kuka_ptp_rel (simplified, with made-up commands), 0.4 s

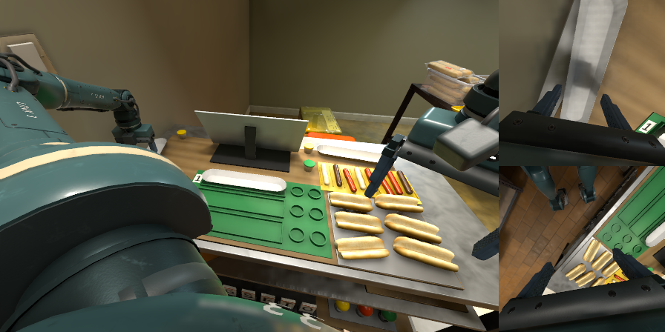R joints 113 11 -84 99 -66 96 -90, 351 28 278, 0 0 -100, 0 100 0, 110. L joints 39 109 -77 69 -60 63 4, 179 737 57, 0 1 -100, 77 -64 0, 73. Torso joints 406. Base. Head 48 40. Camera 86 63 484, 51 57 -64, 74 -67 0

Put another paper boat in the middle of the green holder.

R: PTP_REL {A1 0.00, A2 -0.05, A3 0.00, A4 -0.06, A5 0.00, A6 0.01, A7 -0.01}
L: PTP_REL {A1 -0.10, A2 -0.42, A3 -0.12, A4 -0.34, A5 -0.03, A6 -0.14, A7 -0.31}
